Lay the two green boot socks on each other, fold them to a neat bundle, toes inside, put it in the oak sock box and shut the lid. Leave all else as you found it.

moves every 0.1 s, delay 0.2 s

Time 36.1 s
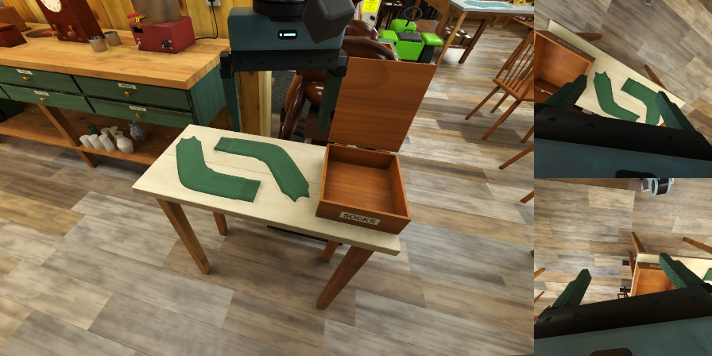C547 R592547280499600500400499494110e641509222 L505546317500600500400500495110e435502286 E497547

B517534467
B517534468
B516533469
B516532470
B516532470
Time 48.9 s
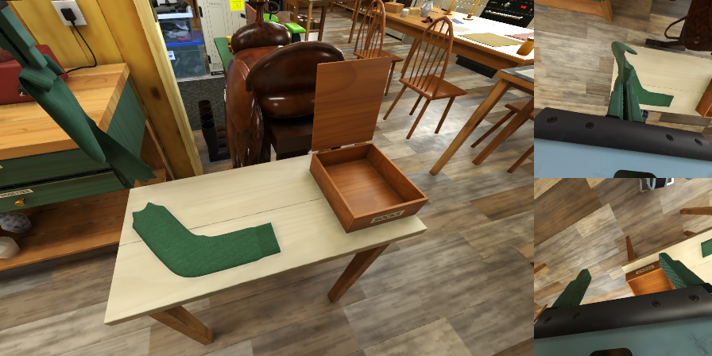C547 R592547280499600500400499494110e639509221 L412535339498599510598500520003e386501265 E497547

L525519465e482514490
L527515463499500499500e485512491
L526516462499500499500e487512492
L524520463498500499500e489514495
L522525465498500499500e490514496
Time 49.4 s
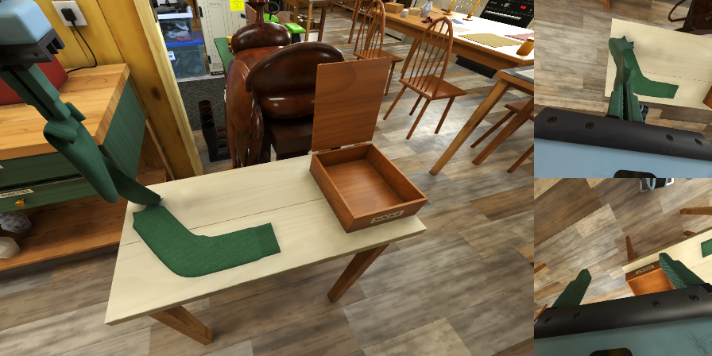C547 R592547280499600500400499494110e639509221 L425546321498600508598500520003e377508260 E497547

L520530467498500499500
L519532468498500499500
L518534469497500499500
L518534470
L517534470498500500500
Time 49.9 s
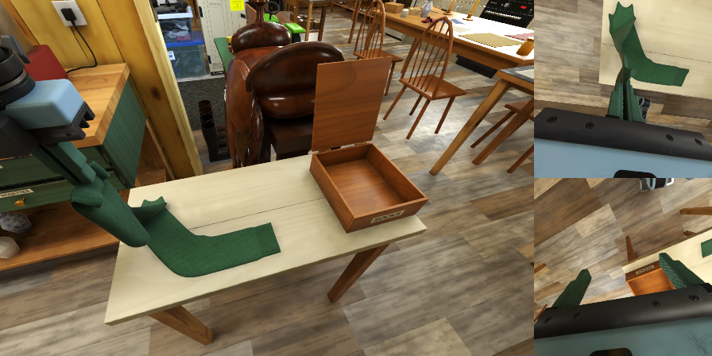C547 R592547280499600500400499494110e639509221 L436561303500600506598499520003e372515257 E497547

L518534471498500500500e500505505
L520534473498499499500e505505510
L526532485498498498500e512504519
L533530500498498497500e519503528
L536526514500497496500
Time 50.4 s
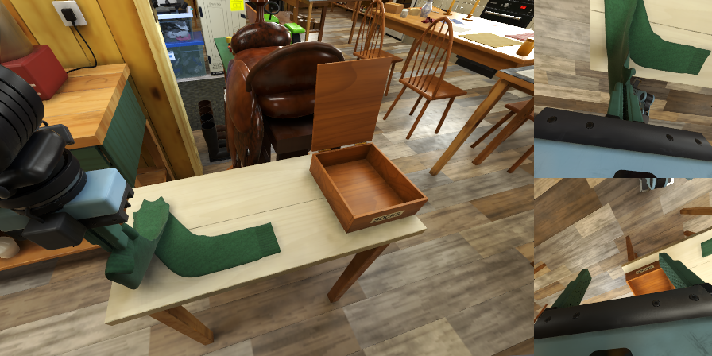C547 R592547280499600500400499494110e639509221 L446580287500600502598499521003e372519260 E497547

L537521523501497495500
L537518527501496495500
L536518528502496495500
L535520526503497493500
L534522523503498491500e521514518
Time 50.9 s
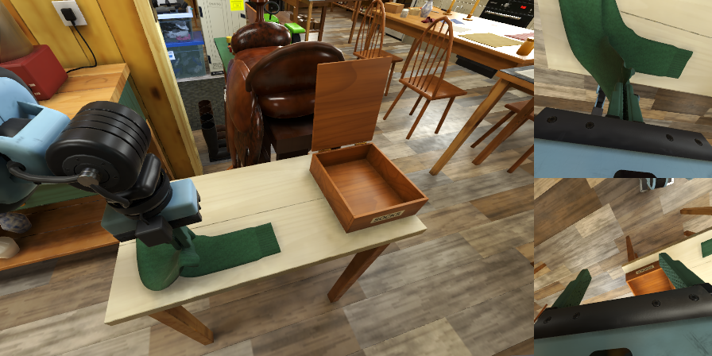C547 R592547280499600500400499494110e639509221 L465592296508600501596492527003e386522276 E497547

L533524519504499490500
L532526517504500489500
L532527516504500487500
L530527517504500488500
L526527514503500491500
